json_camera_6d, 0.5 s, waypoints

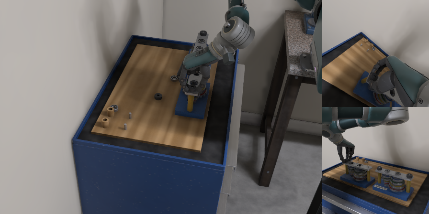R 98 -62 1219, -6 77 63, -99 -15 9, 22, tips 16 28 124, 24 65 125, 6 65 125, -10 42 56, -22 41 51. Base. Camera 831, 3 -78 -62
{"arm": {"position": [0.098, -0.062, 1.219], "rotation": [-0.162, 0.617, -0.770, -0.985, -0.148, 0.089], "gripper": 0.022, "thumb": [0.016, 0.028, 0.124], "index": [0.024, 0.065, 0.125], "middle": [0.006, 0.065, 0.125], "ring": [-0.010, 0.042, 0.056], "little": [-0.022, 0.041, 0.051]}, "base": [0.000, 0.000, 0.000]}

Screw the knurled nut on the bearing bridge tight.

{"arm": {"position": [0.099, -0.064, 1.220], "rotation": [0.666, 0.483, -0.569, -0.745, 0.379, -0.550], "gripper": 0.025, "thumb": [0.015, 0.026, 0.124], "index": [0.024, 0.067, 0.125], "middle": [0.006, 0.067, 0.125], "ring": [-0.010, 0.041, 0.056], "little": [-0.021, 0.041, 0.051]}, "base": [0.000, 0.000, 0.000]}
